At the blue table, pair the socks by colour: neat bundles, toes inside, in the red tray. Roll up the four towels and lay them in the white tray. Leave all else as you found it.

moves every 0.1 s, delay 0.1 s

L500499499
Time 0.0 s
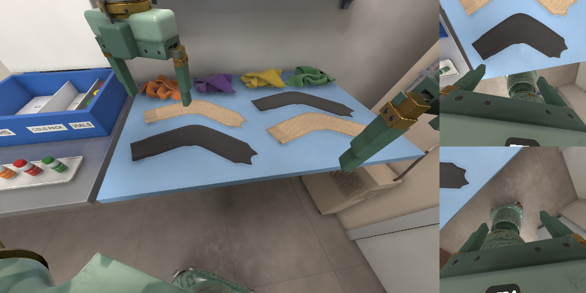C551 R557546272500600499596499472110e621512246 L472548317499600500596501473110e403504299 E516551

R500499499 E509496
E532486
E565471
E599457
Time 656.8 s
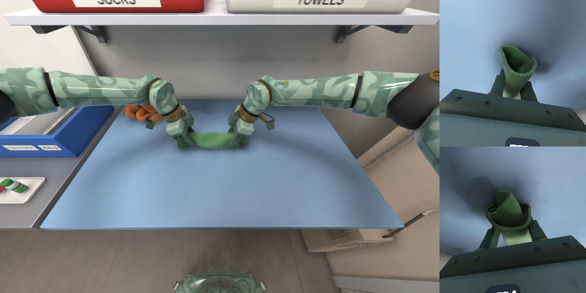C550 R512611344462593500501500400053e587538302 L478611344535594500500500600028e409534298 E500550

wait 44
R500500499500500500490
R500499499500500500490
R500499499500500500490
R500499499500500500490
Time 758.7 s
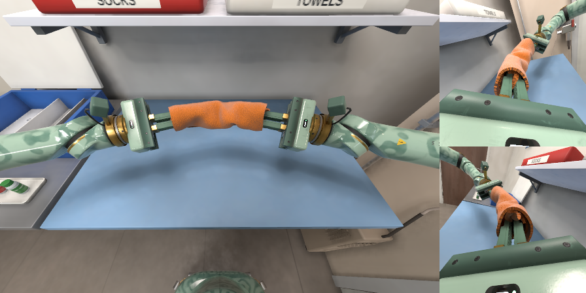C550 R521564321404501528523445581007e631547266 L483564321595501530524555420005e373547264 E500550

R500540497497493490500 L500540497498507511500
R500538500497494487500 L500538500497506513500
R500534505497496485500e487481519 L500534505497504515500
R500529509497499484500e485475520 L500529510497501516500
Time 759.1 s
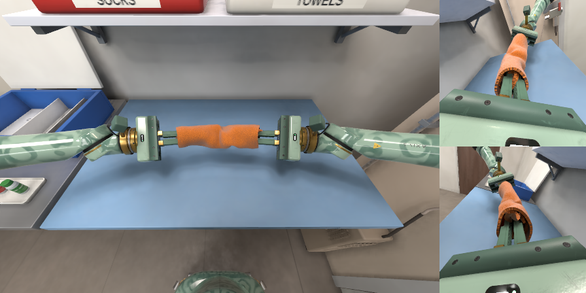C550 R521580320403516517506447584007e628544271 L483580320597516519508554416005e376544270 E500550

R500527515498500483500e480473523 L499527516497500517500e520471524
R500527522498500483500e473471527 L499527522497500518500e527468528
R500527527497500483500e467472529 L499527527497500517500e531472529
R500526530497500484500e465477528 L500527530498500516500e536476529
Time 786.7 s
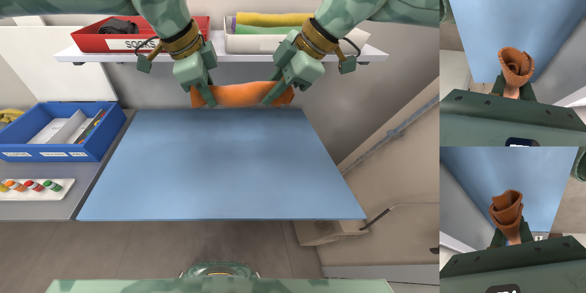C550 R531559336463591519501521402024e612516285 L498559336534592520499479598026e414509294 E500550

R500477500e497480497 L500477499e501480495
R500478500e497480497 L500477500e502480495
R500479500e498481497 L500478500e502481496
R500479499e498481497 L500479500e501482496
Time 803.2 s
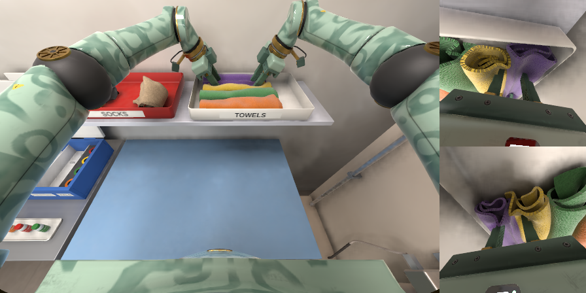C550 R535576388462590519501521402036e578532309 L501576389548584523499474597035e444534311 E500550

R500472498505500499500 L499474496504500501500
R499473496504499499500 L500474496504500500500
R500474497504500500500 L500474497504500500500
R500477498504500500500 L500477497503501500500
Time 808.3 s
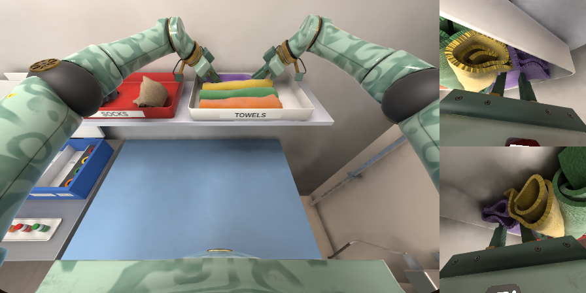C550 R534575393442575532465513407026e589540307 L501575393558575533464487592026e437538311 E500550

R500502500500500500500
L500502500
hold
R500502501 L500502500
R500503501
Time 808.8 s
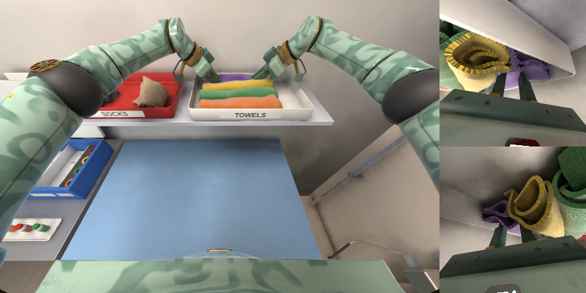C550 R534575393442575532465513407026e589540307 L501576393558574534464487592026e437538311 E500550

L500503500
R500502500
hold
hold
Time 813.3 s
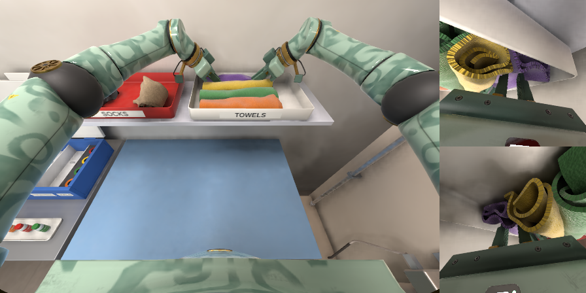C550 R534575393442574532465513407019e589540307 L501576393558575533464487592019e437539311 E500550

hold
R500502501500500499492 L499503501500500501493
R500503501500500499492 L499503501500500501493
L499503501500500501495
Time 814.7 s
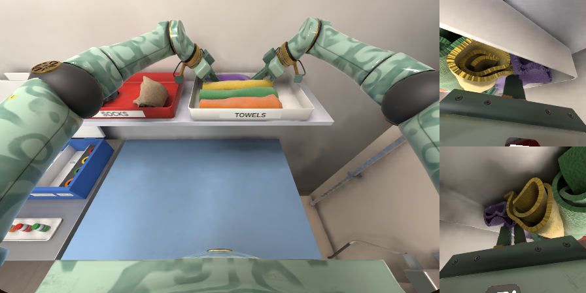C550 R534576393442575533465513407007e589540307 L501577393558575533464487592000e437539311 E500550

hold
hold
hold
hold
hold
hold
hold
hold
hold
L500504501
hold
L500503501
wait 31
R500499501 L500497501500500500510
R500495501 L500491501500500500514
R500493501 L499487501
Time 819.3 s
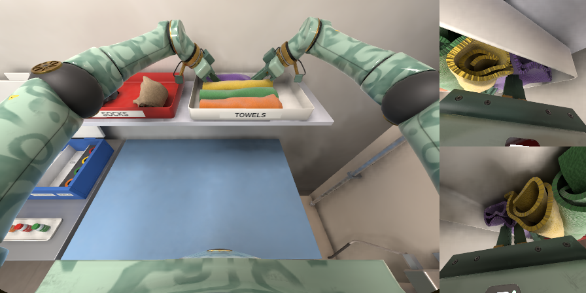C550 R534575393442575533465513407007e589540307 L501576393558574534464487592000e437539311 E500550

R500491500500500500500 L500487500499500500508
R500490500 L501487500
R500490500 L501487500500500500508
R500490500 L500487500
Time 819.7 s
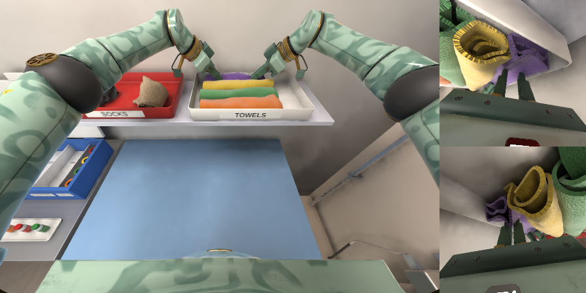C550 R534572393442575532465513407006e588538307 L501571394558575533464488592022e438536311 E500550

R500491500 L499488500
R499494500 L500493500
hold
hold
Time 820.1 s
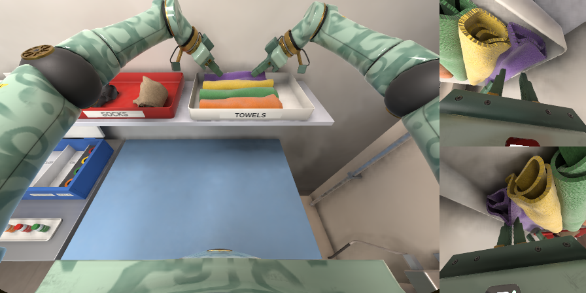C550 R534568393442575532465513407006e587536307 L501567394558575533464487592030e440533310 E500550

hold
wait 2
L498503499498498500500
L497507498497496499500
L497509498496495498500
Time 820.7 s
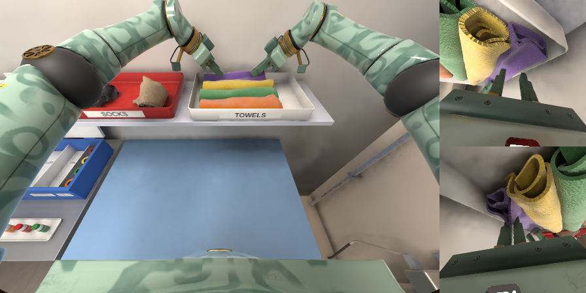C550 R534568393442575532465513407006e587536307 L501567394558575533463487592030e440534310 E500550

L497509498496496498503
L497509498496496498500
L498508498496496499500
L499505498497497499500
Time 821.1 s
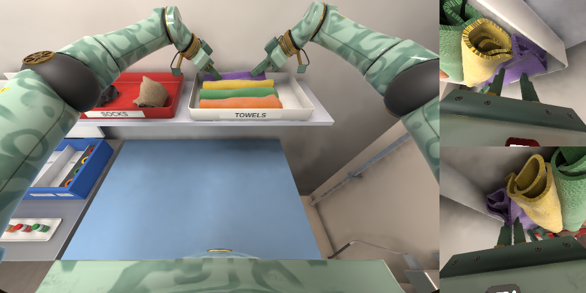C550 R534569393442575532465513407006e587536307 L500572393557575532456495590033e437536310 E500550

L500501499499499500497
hold
hold
hold
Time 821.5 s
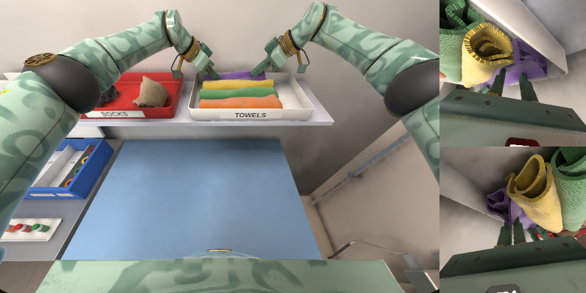C550 R534569393442575532465513407006e587536307 L500573393557576532454497589030e437536310 E500550

hold
L500500499
L500502499500500500503
L500503499
L500503499
L500503499500500500497
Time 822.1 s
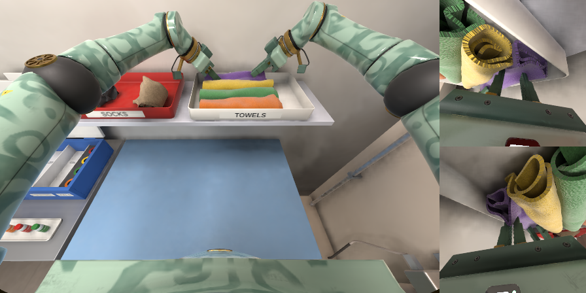C550 R534569393442575532465513407006e587536307 L500574393557576532454497589033e437537311 E500550

L500503499
L500503500
L500503500
L500503499
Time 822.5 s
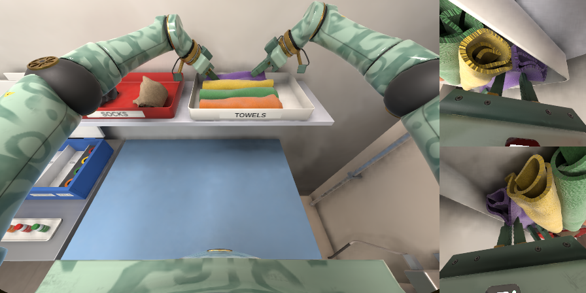C550 R534569393442575532465513407006e587536307 L500575393557576532454497589030e437537311 E500550

hold
hold
L500502500500500500503
L500502500500500500497
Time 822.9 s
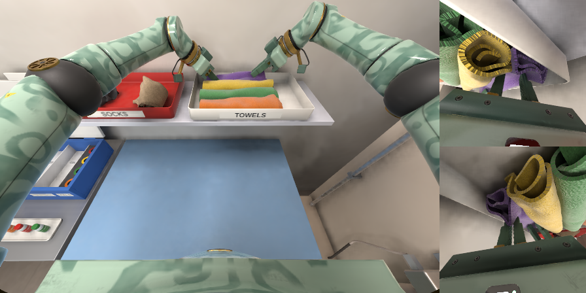C550 R534569393442575532465513407006e587536307 L500576393557576532454497589031e437538311 E500550

L500502499
hold
hold
L499502500500500500495
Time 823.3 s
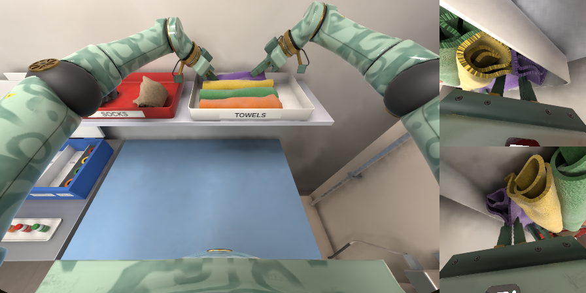C550 R534569393442575532465513407006e587536307 L500576393557576532454497589027e437538311 E500550

L499503500
hold
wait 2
L500503499
hold
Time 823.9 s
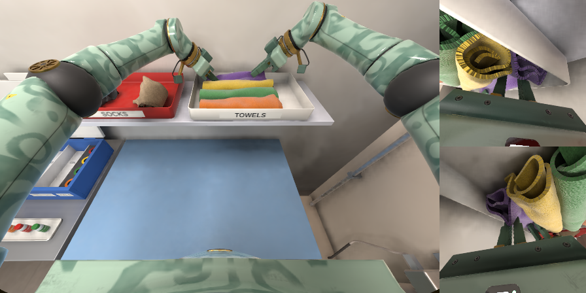C550 R534569394442575532465513407006e587536307 L500577393557575532454497589023e436538311 E500550

hold
L499503500
hold
L500503500500500501494
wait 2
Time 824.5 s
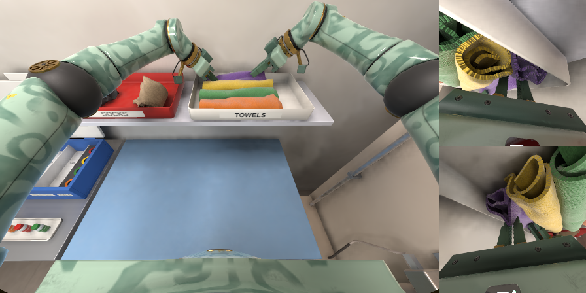C550 R534569394442575533465513407006e587536307 L500577393557575533454496589018e436539311 E500550

L499503499499500500500
hold
hold
L500504500500500501495
hold
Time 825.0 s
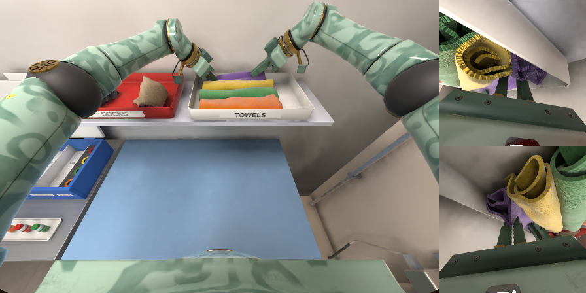C550 R534569393442575532465513407006e587536307 L500577393557575532454497589018e436539311 E500550

L500503500
hold
L499503500499500500493
L499503500499500500493
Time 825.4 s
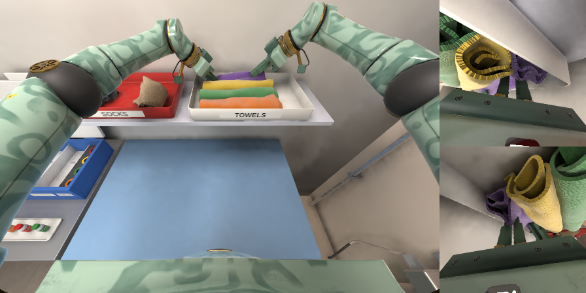C550 R534568394442575533465513407006e587536307 L500577393557575532454497589007e436539311 E500550

hold
L500504500
hold
hold
L499503500
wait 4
L500504500
hold
hold
hold
L499503500
hold
hold
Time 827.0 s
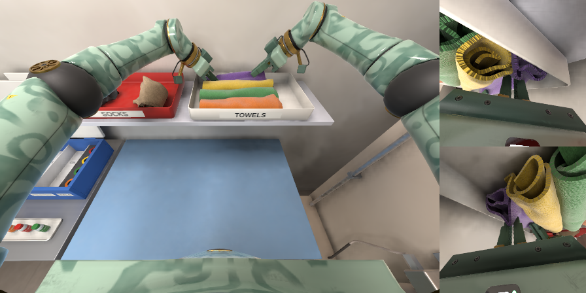C550 R534568394442575533465513407006e587536307 L500577393558575532454497589007e436539311 E500550

hold
L500504500
hold
hold
L499503500
hold
hold
hold
L500504500
hold
hold
hold
hold
L499503500
hold
hold
hold
L500504500
hold
hold
hold
hold
L499503500
hold
hold
L500504500
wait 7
L499503500
hold
hold
R500499500 L500500500
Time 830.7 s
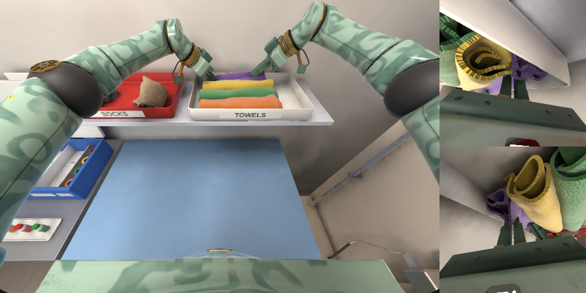C550 R534568394442575533465513407006e587536307 L500577393558575532454497589007e436539311 E500550

L500496501
R500498500 L500493501
L500491501
R500497499 L500489500
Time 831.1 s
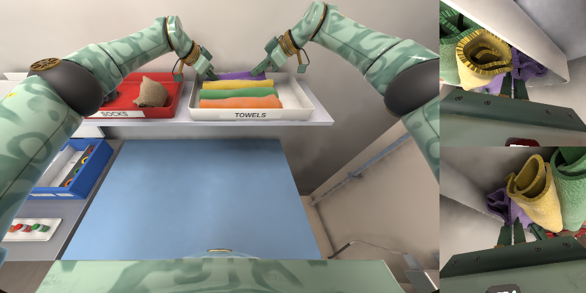C550 R534568393442575532465513407006e587536307 L500575393557576532454498589006e437538311 E500550

L499489500
R500497499 L499490500
L500490500
R500498499 L500489500
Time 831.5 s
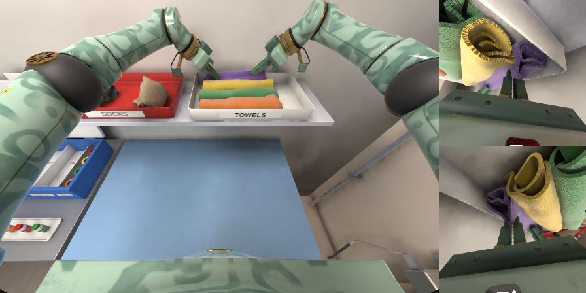C550 R534568393442575532465513407006e587536307 L500572394557576532454497589005e439535311 E500550

R500498499 L500490500
L500494500
hold
L500499499500499500495
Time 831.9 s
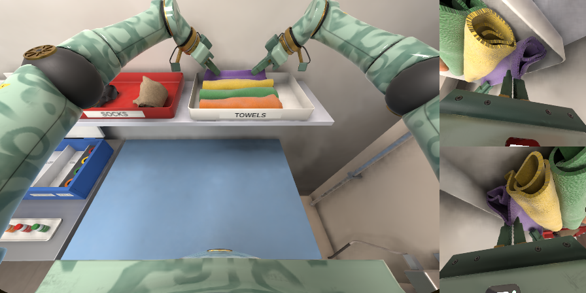C550 R534567393442575532465513407006e587535307 L500568394557576532454497589005e440533310 E500550

R500499499
hold
hold
hold
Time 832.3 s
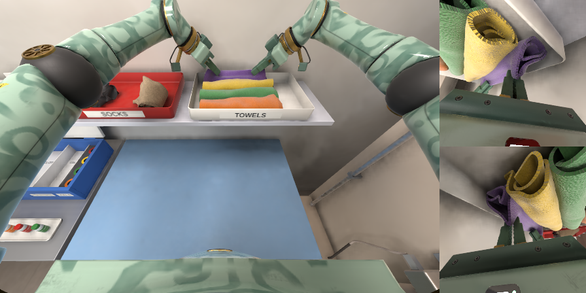C550 R534567393442575532465513407006e587535307 L500567394557576532454497589003e440533310 E500550

R501498500500500500497 L499499500
R502498500 L498498500
R502498499 L498497499
R502498499 L498497499
hold
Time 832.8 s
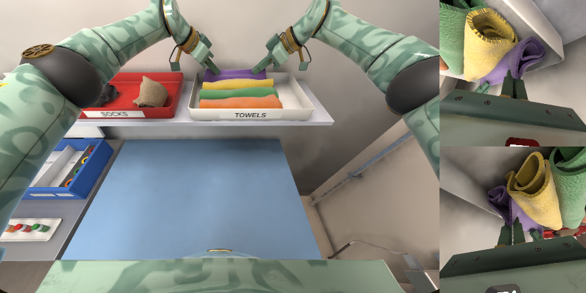C550 R535566393442575532465513407005e587535307 L499567394557576532454497589003e440533310 E500550

hold
L499499499
hold
R500499499500500500510 L499499499501500501510
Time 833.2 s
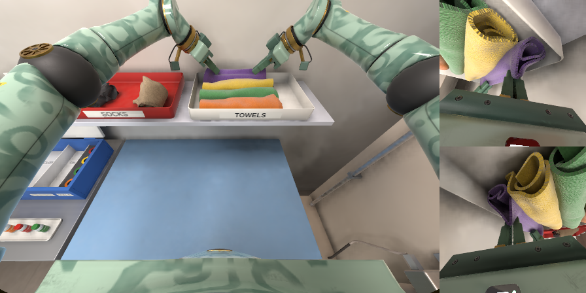C550 R535566393442575532465513407005e587535307 L499567394557576532454497589003e439533310 E500550

R500499499500500500508 L499499500501500500508
L499499500500500500500
R500499499
R500499499500500500507 L501499499500500500509
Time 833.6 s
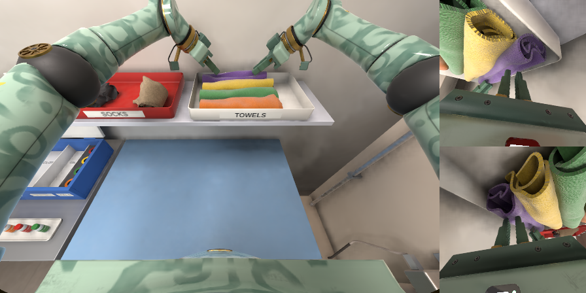C550 R535566393442575532465513407013e587535307 L499567394557576532454497589011e439533310 E500550

hold
hold
hold
R501498499500500500506 L499498499500500500506
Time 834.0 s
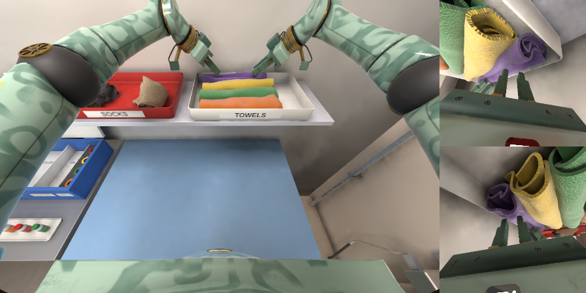C550 R535566393442575532465513407020e587535307 L499566394557576532454497589020e439533310 E500550

R504489498 L496489498
R507479496 L493480495
R508477492 L491478491
R509481489500500500504 L490481489500500500504
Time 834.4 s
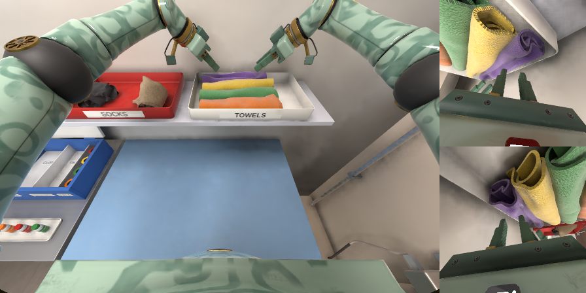C550 R537562393442575532465513407026e588533306 L497562393557576532454497589026e437531310 E500550

R509483488 L491483488
R508484489 L493485489
R505490493 L496490492
L498496496
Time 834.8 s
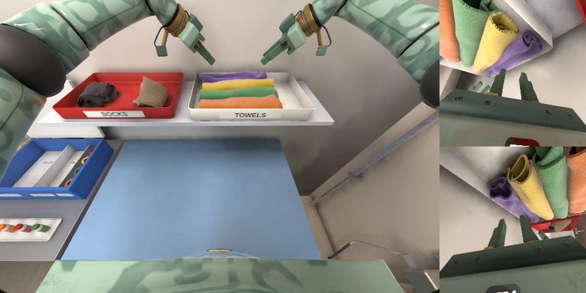C550 R541554388442575533465513407030e594529304 L494554389557575533453497588030e430527308 E500550

hold
hold
hold
hold
